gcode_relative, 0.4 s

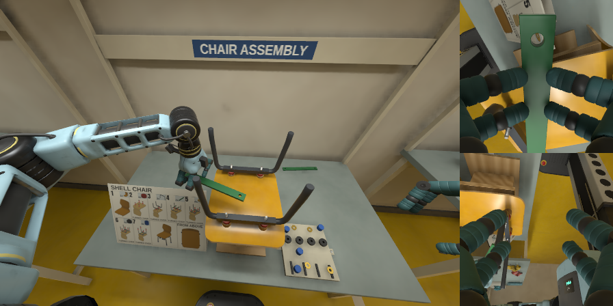R 272 -343 1219, -7 45 -89, -99 -16 0, 55, tips 18 -36 131, 19 36 131, -19 36 131, -19 -36 131. L 433 142 1079, 0 1 -100, 94 -35 0, 13, tips 19 15 108, 19 -14 107, -19 -14 107, -19 15 108. Base. Camera 135 6 1503, 72 6 -70, 8 -100 0

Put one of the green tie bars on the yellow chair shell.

T1 G91 G1 X0.1 Y-0.5 Z-0.2 A0.0 B0.0 C0.0 S55.6
T2 G91 G1 X8.6 Y-74.8 Z-0.7 A0.2 B0.4 C-21.9 S0.0
